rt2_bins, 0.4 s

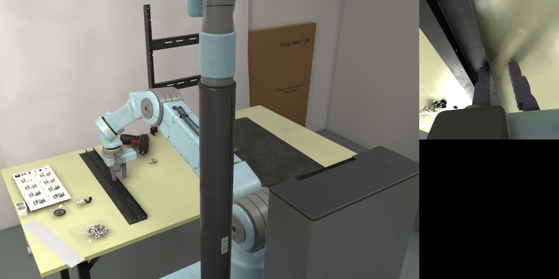R 724 86 766, 0 0 -100, -2 -100 0, 26. Base. Camera -532 497 1539, 76 -48 -44, -54 -84 0

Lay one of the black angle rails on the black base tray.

0 128 128 128 128 128 128 255 128 128 128
